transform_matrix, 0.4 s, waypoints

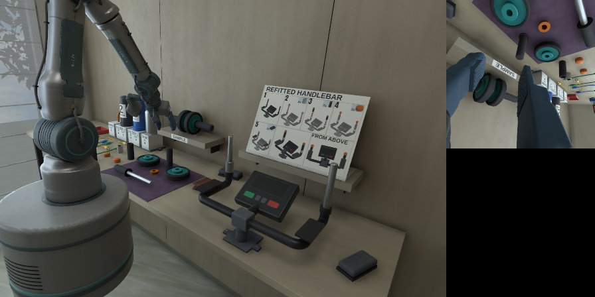R 492 -35 275, 60 15 -79, -22 98 2, 51. Base. Camera -540 -624 579, 91 26 -32, 29 -96 4
matrix: -0.772 -0.216 0.597 0.492 -0.158 0.976 0.149 -0.035 -0.615 0.020 -0.788 0.275; gripper: 0.051
base: 0.000 0.000 0.000

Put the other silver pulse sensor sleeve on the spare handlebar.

matrix: -0.765 -0.184 0.617 0.584 -0.149 0.983 0.108 0.094 -0.627 -0.009 -0.779 0.268
